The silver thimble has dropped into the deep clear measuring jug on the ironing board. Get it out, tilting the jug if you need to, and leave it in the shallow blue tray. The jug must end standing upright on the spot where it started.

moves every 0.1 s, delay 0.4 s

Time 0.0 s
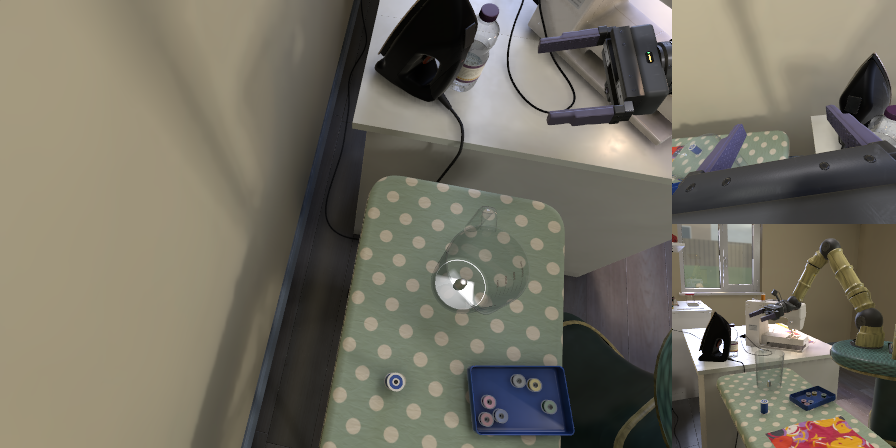C571 R572621345404526505506499600110e651539306

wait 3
Re500498505
Re499497508
R500501500e499496510
Re499496511
Re499495511
Re499495512
Re499495514
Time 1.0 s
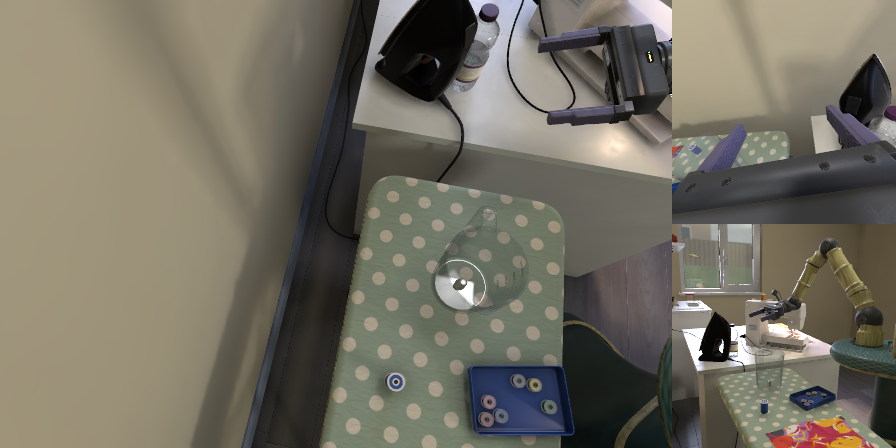C571 R572621345404526505505499600110e651538308

Re499494515
Re499495515
Re498495514
R500500500e498495513
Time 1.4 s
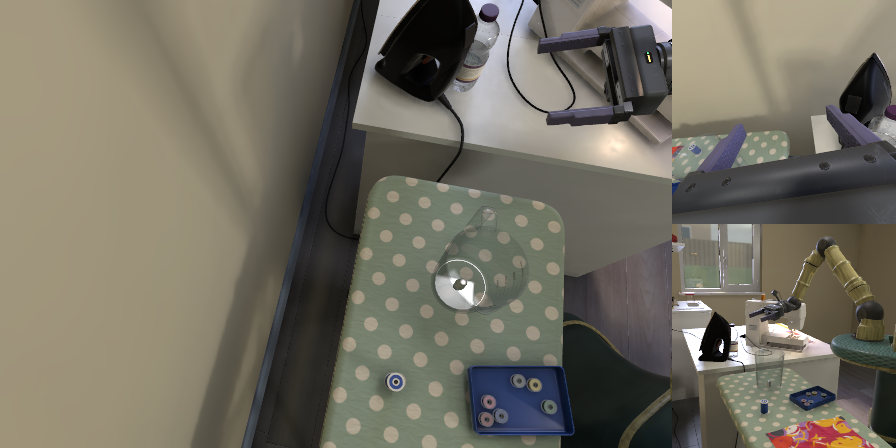C571 R572622345404526505505499600110e651536313

Re499496513
Re499496513
Re498496512
Re498497511
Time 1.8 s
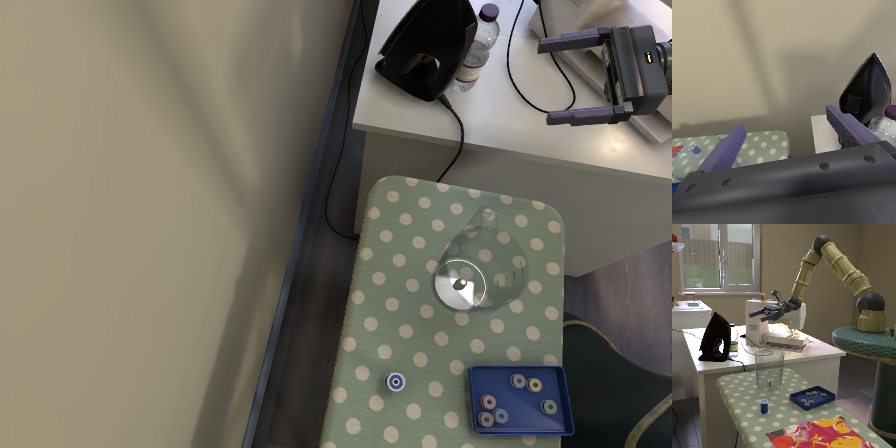C571 R572622345404526505505499600110e650534319

Re499497511
R501499500e499497510
Re499497508
Re499498506
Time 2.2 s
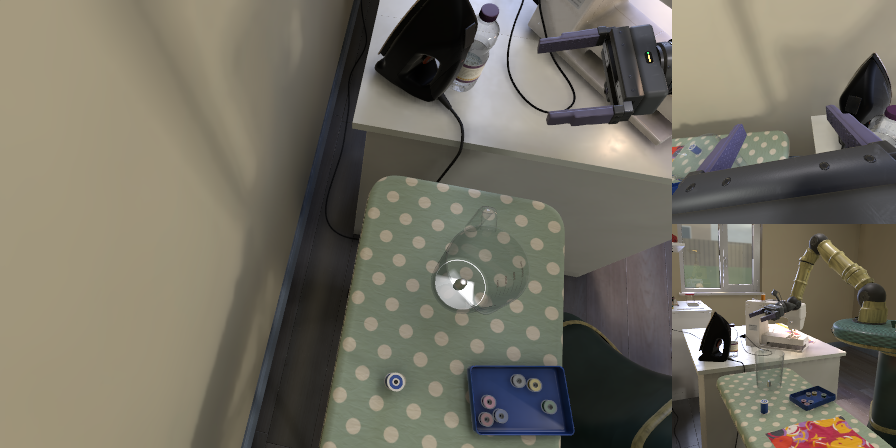C571 R572622345404526505505499600110e649532325

hold
R500499501e499498503
hold
hold
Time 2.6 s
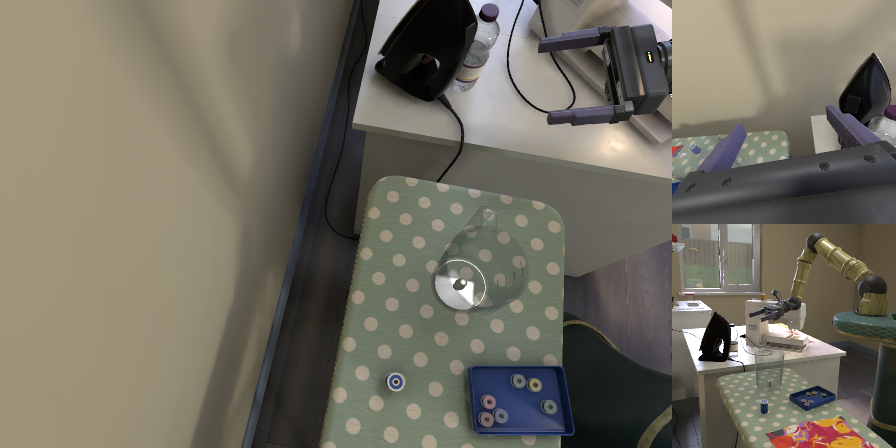C571 R572622345404526505505499600110e649531329

hold
hold
R500499499
hold
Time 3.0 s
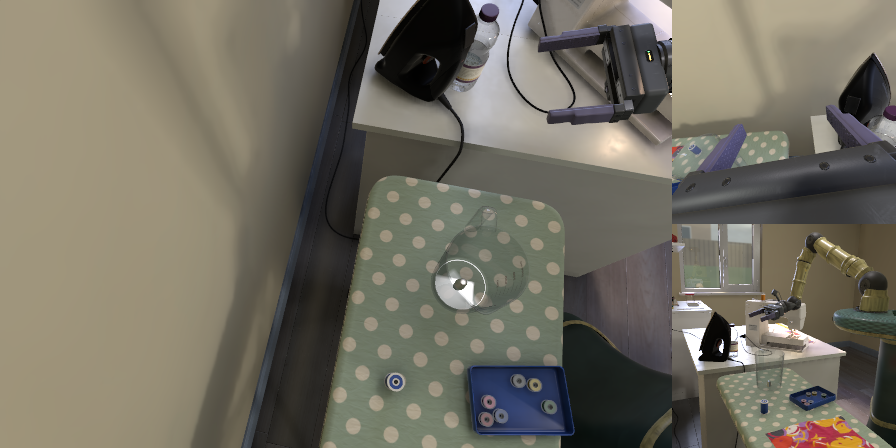C571 R572622345404526505505499600110e649531330

R502498496500500499460
R501497488500498496460
R498497480500495492460
R496498470500493488466
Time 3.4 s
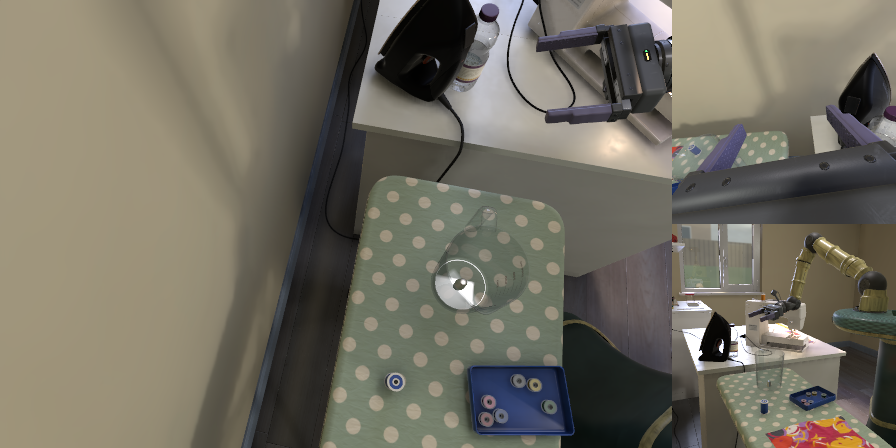C571 R571622345404526505505499600110e648531331

R496498464501492486500
R496499463501491485500
R496503467500492485500
R496506469500492484500
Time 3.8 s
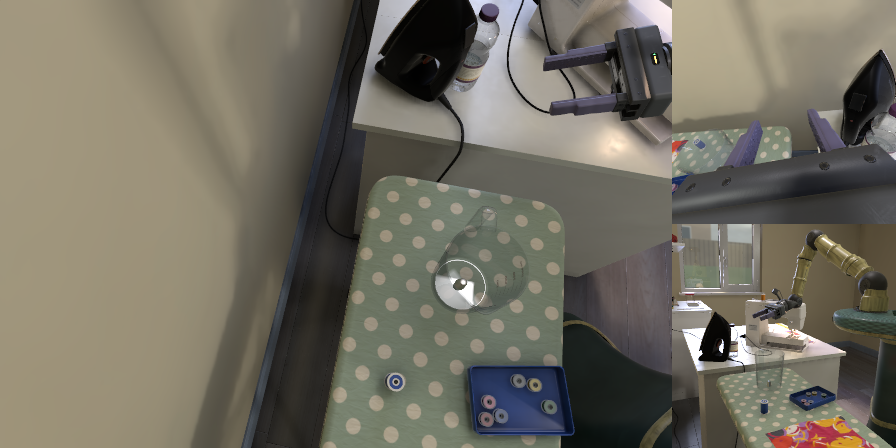C571 R572621341405532502502499600055e647526328

R494508469500491484500
R492510471500491484500
R491513473500492485500
R490515474501492485500
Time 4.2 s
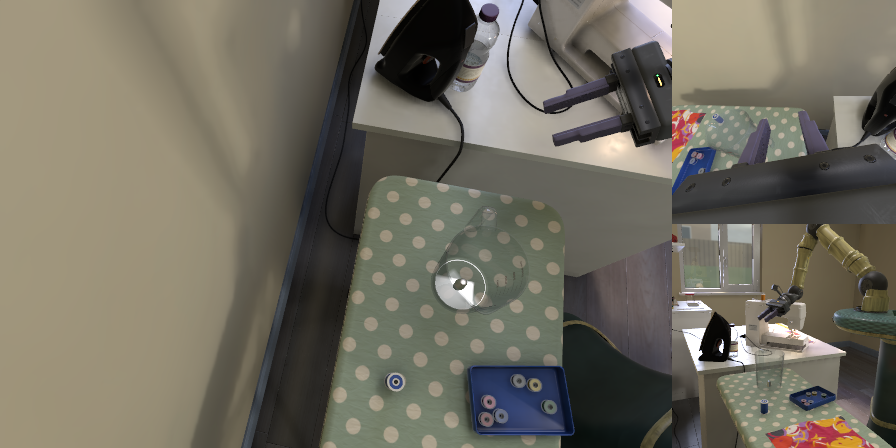C571 R570621325415552492490499599039e639515318

R490516477501492486500
R492513484500494489500
R495509489500496493500
R498504495500498497500
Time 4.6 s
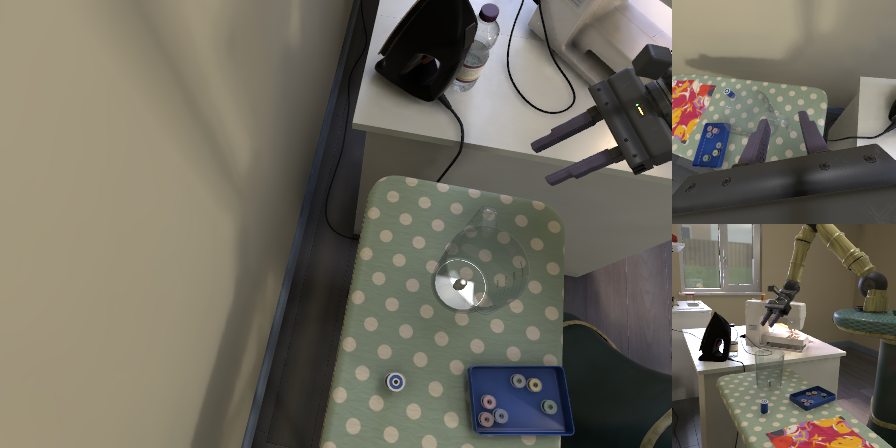C571 R567626313431570482477503597039e629510311

hold
hold
R494507497500499500500
R486515494500498500500
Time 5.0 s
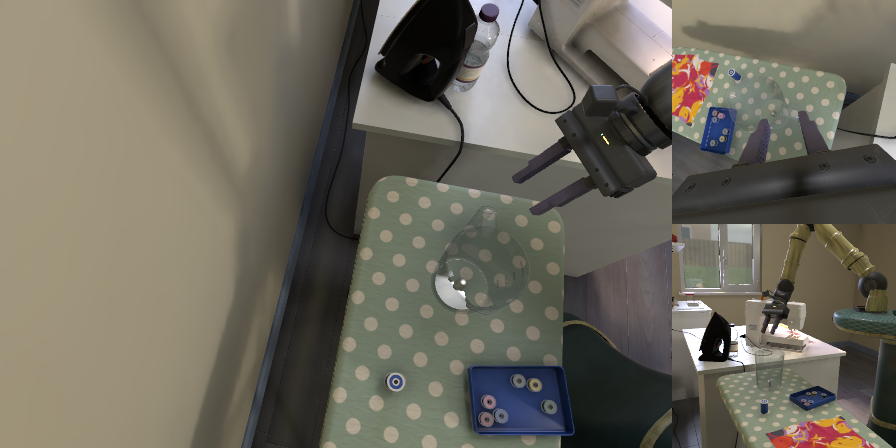C571 R563632305445580477469507595039e621510307

R480523491500496500500
R478527490500495500500
R479529489500496500500
R479529489500496500500
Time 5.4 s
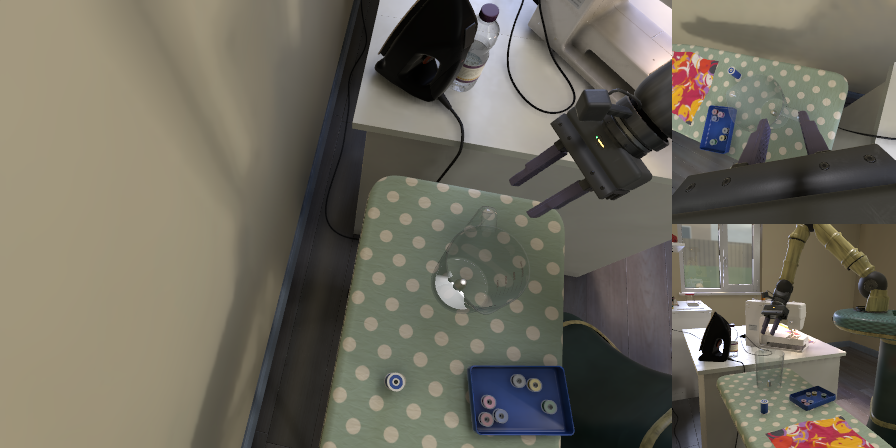C571 R562633305446581476468507595039e619512308

R482525491
R486521492
R491514495
R495508497
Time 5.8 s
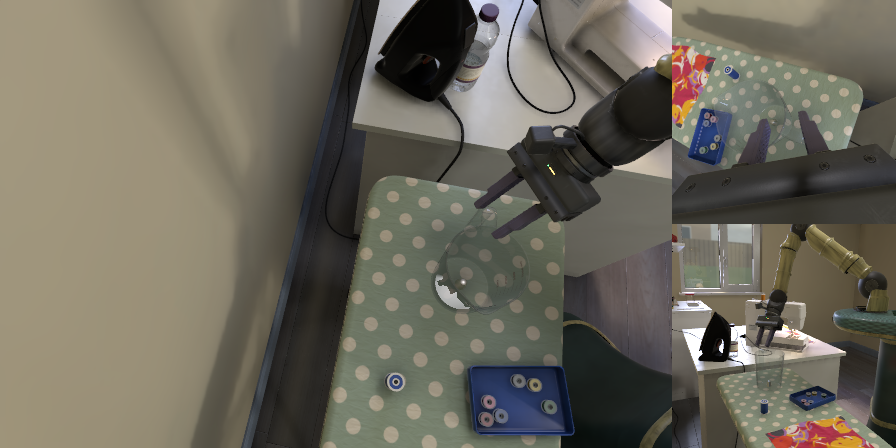C571 R553645300448581472462507592039e610523313

R498504499
hold
hold
R500499500
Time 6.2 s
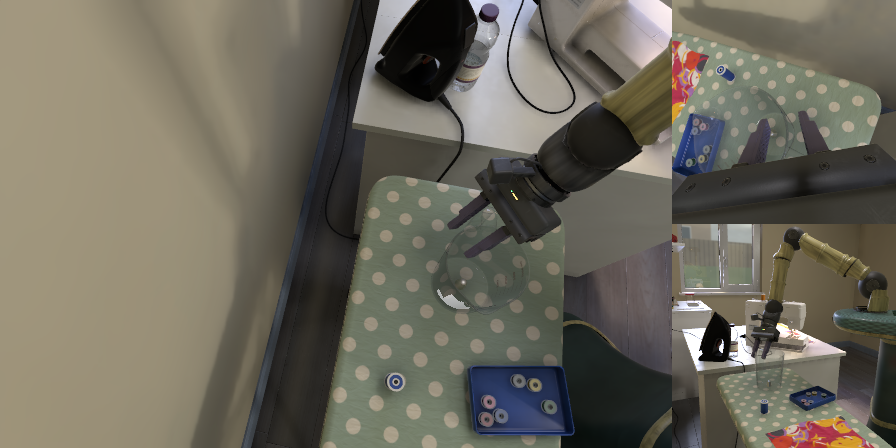C571 R546654297448581471460507591039e603532314

hold
hold
R500499500500500500460
hold
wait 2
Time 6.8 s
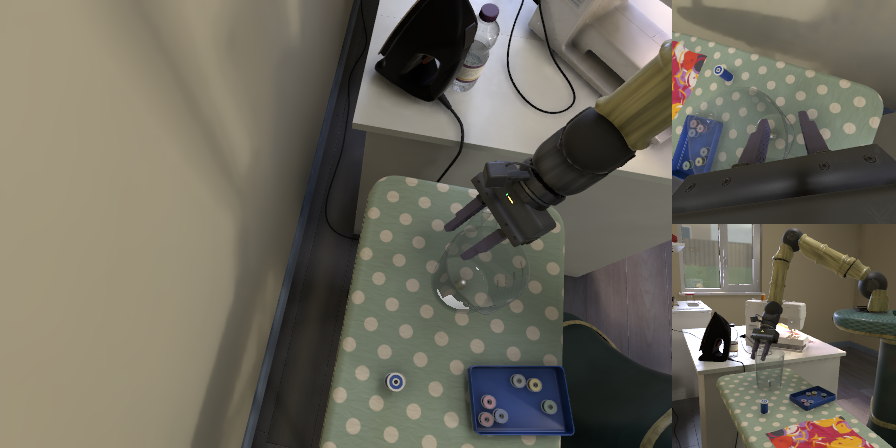C571 R546655296448581472460507592039e602533314

hold
hold
R500495500
R500487500
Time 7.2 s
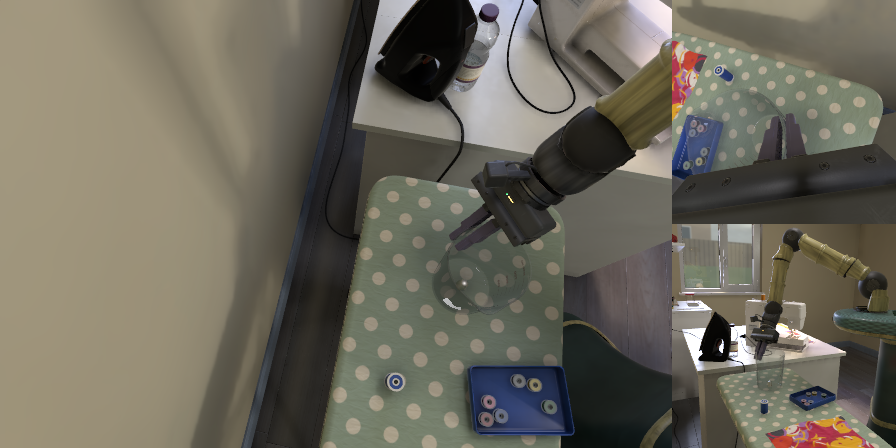C571 R546655297448581471460507592007e602533314

R501480499
R501476499
R500480499
R500490500
hold
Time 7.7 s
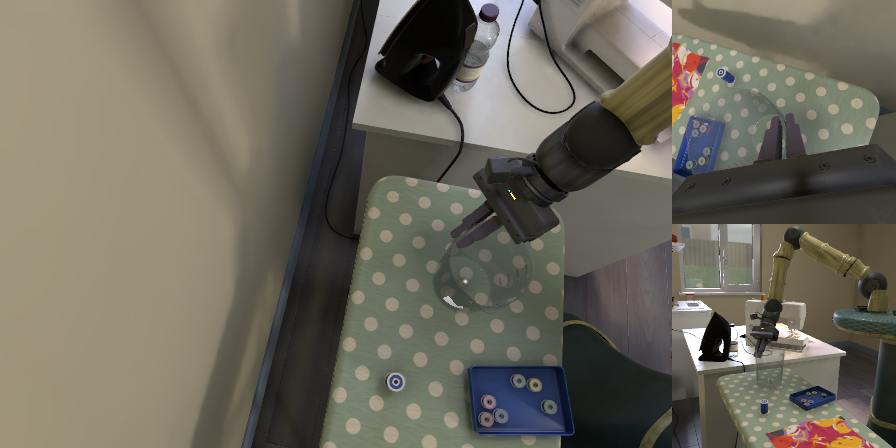C571 R546651297448581472460507592007e603531314

hold
Re504502505
R501499499e514506514
Re522511521
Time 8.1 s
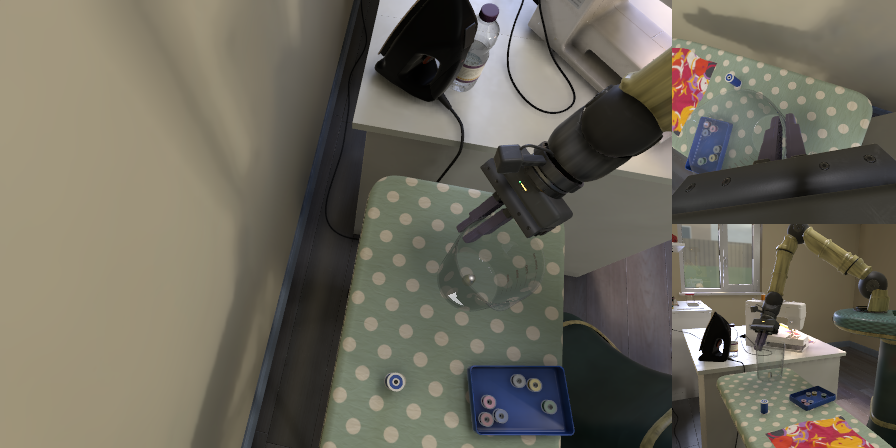C571 R546645297448581472460507592007e606524311

Re525514524
Re524516523
Re521516520
Re516513515
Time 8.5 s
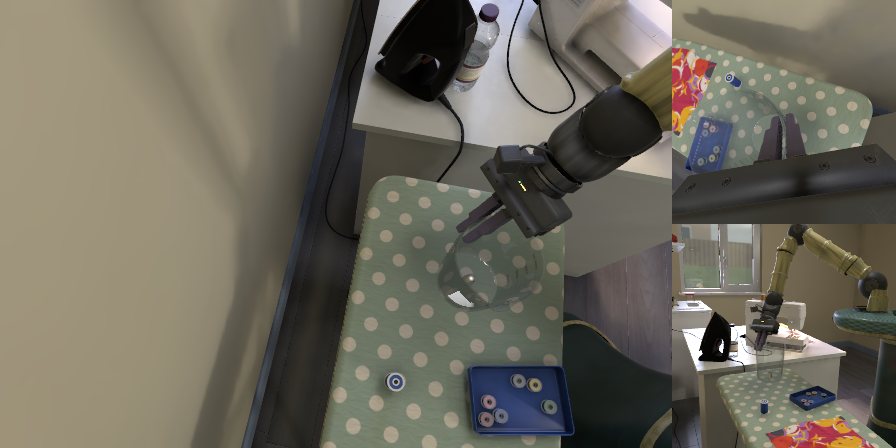C571 R546645296448581472461507592007e609525314

Re511510510
hold
Re502502502
hold
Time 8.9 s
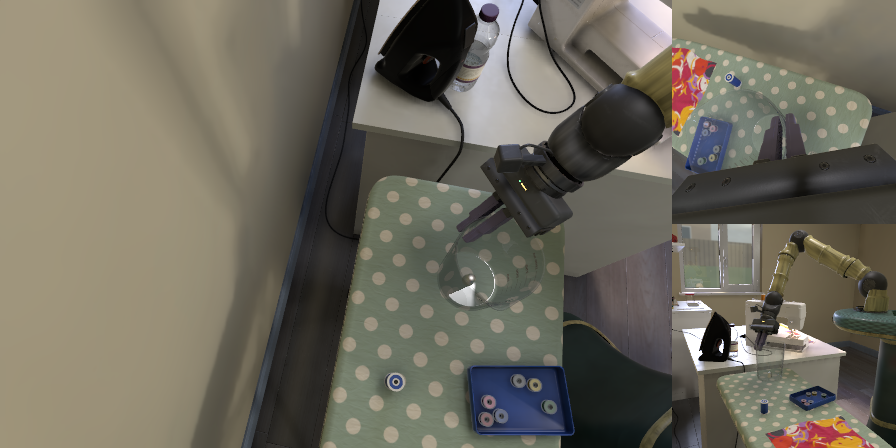C571 R546645297448581472461507592007e619532324

hold
hold
hold
hold
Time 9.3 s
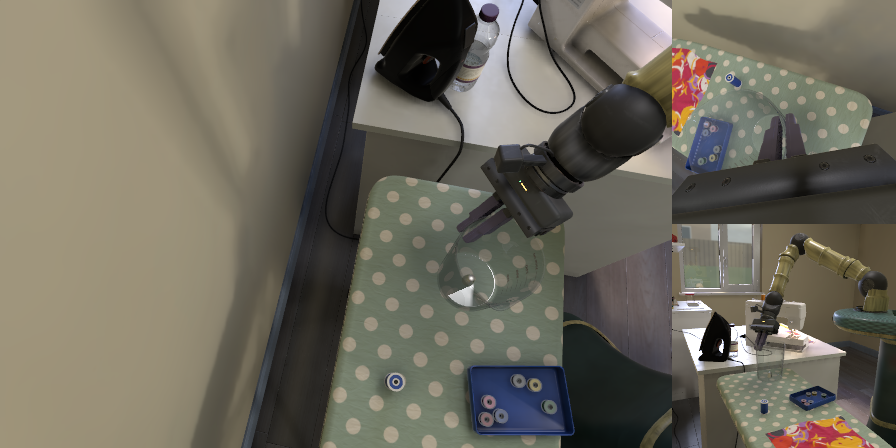C571 R546645297448581472461507592007e622535327

Re501501500
Re501501500
Re500500500
hold
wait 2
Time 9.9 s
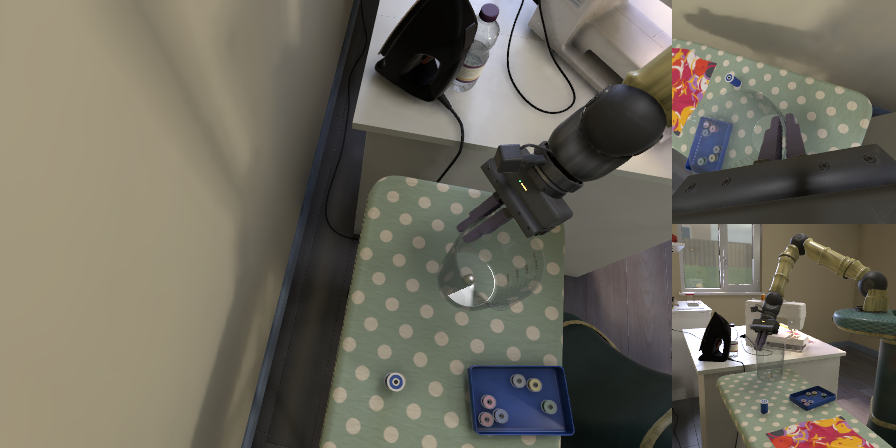C571 R546645297448581472461507592007e622535327

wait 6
R504496497504501499500e515508509
R509492493508502498500e491477483
R512488491512503498500e468450456
R516483482517503496500e451431432
R518476476522504495500e443423412
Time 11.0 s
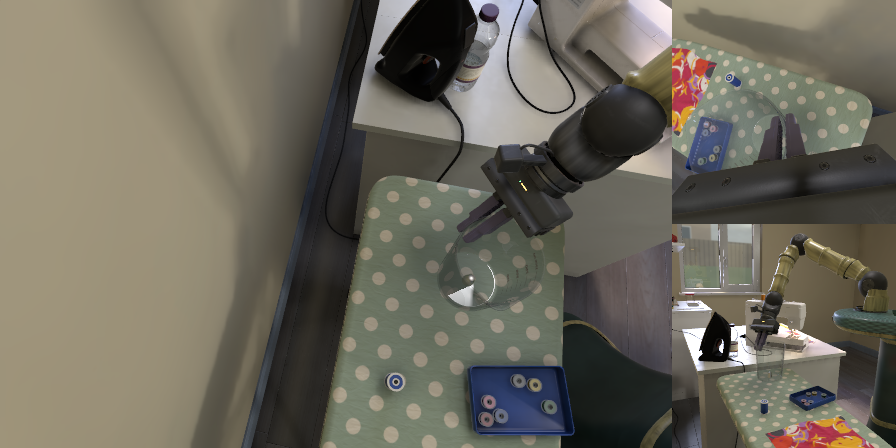C571 R546645297448581472461507592007e622535327

R518470473525505496500
R513469471525506497500
R508475474523506497500
R506485480521505496500
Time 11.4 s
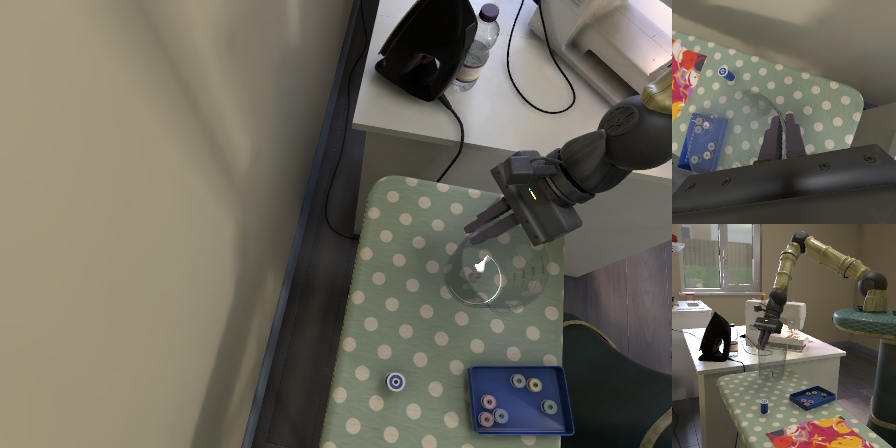C571 R549644295451585482463498593007e620530324

R506492484518504495500
R505497483517505494500
R504499481518505494500
R505501480518504494500
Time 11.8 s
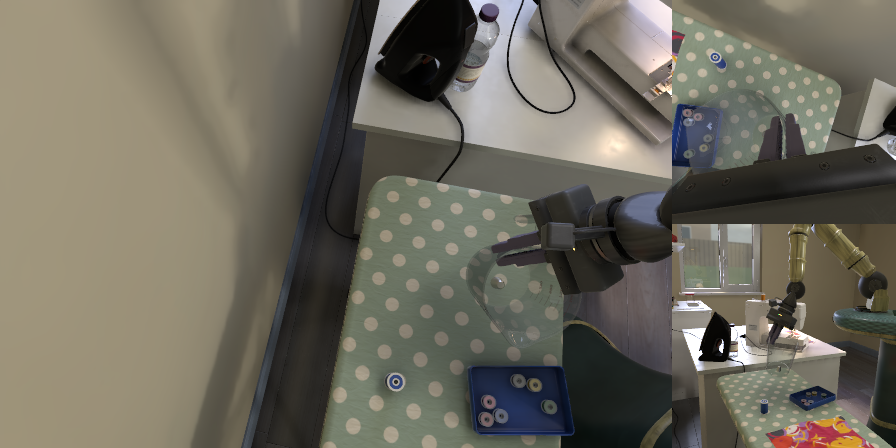C571 R554635285456589512467471590007e601508288

R506503480518504493500
R507505480517505493500
R508506478518505493500
R510508477518504493500
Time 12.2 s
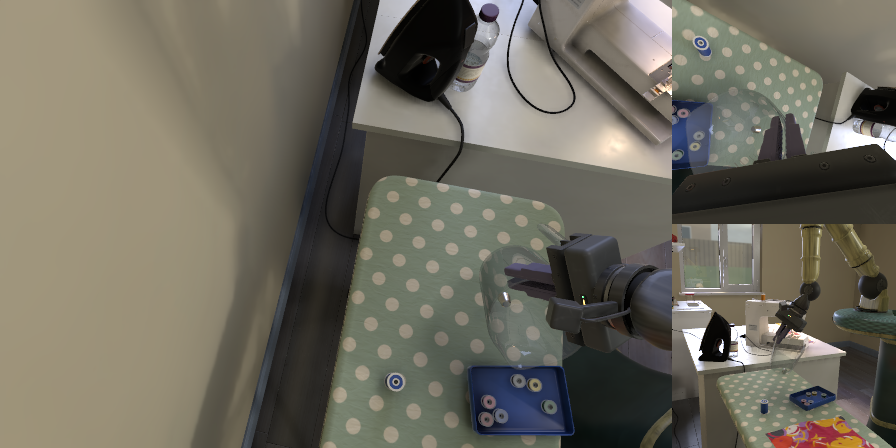C571 R556633278463585538470450581007e589506260

R512510477517504492500
R514511478517504492500
R514512478517504492500
R514513478517504492500
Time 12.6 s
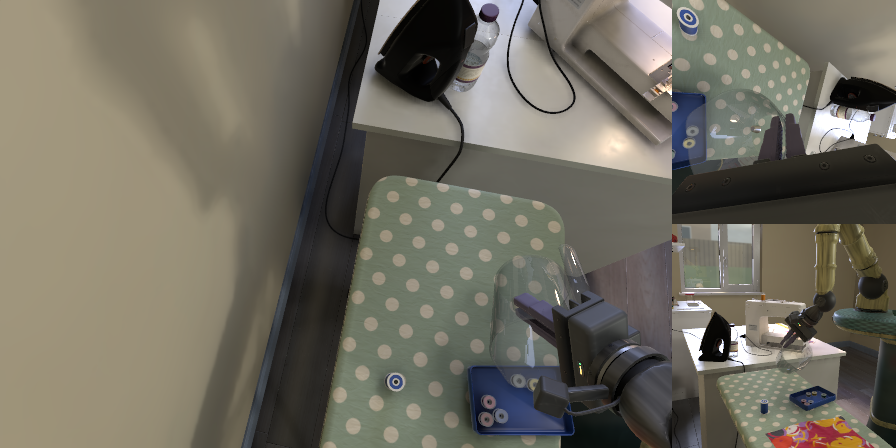C571 R558635269474575561469433568007e581513236

R514514479517503492500
R512516480516502492500
R509517480516501491500
R503515482516501492500
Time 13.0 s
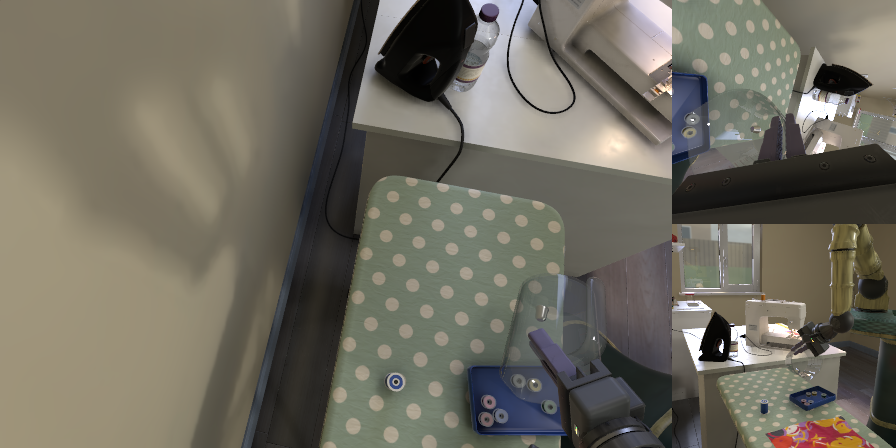C571 R563640259486558580464422551007e575527217

R498511485514500493500
R496507489511500494500
R496503491509500495500
R497501493508499496500
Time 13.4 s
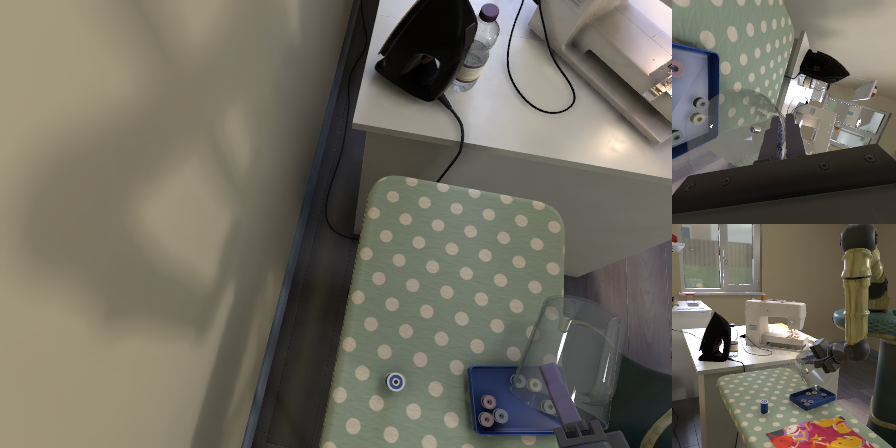C571 R568647250495538593455416531007e571546203

R497501494506499497500
R498500495505500497500
R498500496505500498500
R498501496505500498500
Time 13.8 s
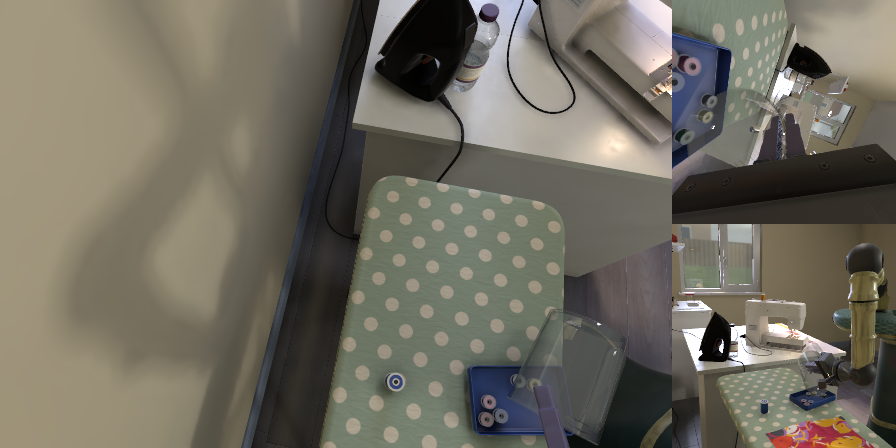C571 R567651245498521598448416517007e571560197

R497500496505500497500
R498500496505500497500
R498501496505500498500
R498501495504500498500
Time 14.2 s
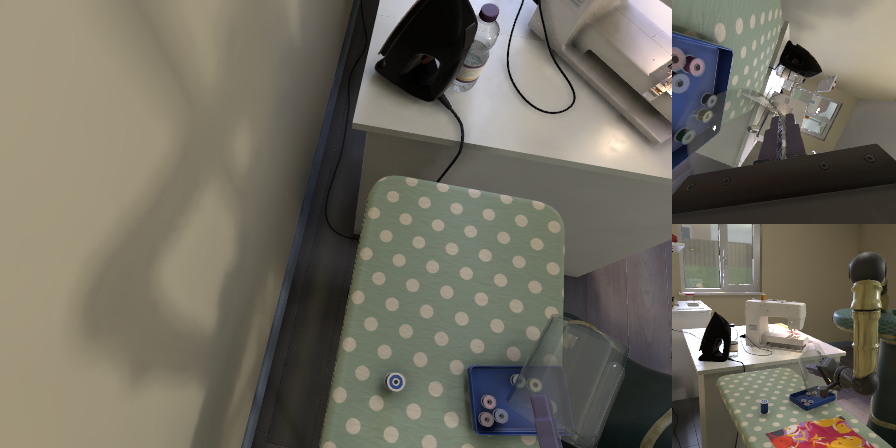C571 R566651242498513599445417509007e571565194

R498500496504500497500
R498500496505500497500
R498500496505500498500
R498501496504499498500
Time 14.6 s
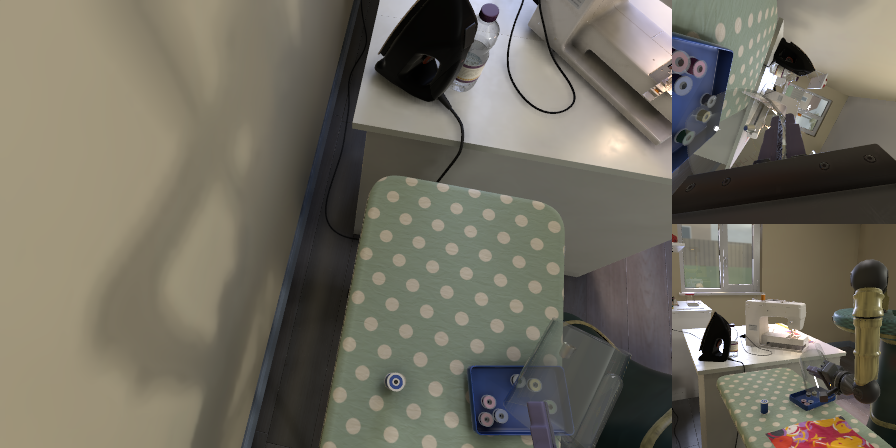C571 R565651240498505600442419503007e572570192

R498500496504499498500
R498500496504500498500
R499500497504500498500
R499500498
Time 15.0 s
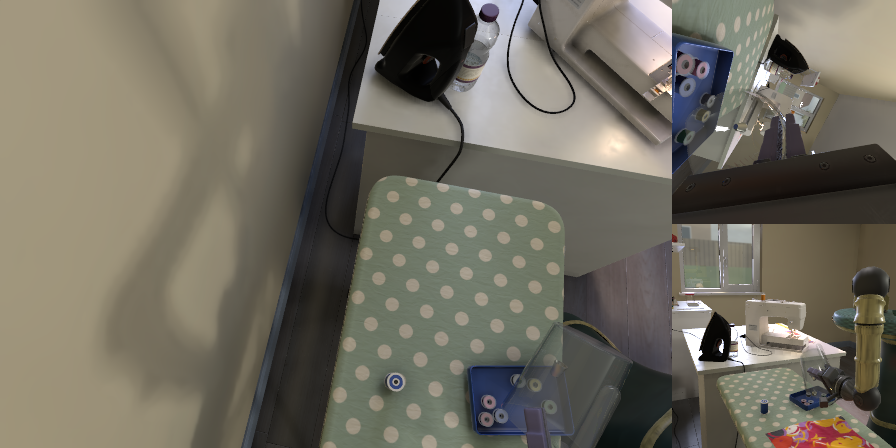C571 R564652239499499600439421498007e572575191

R500500499501500499500
hold
hold
R502495504497500502500
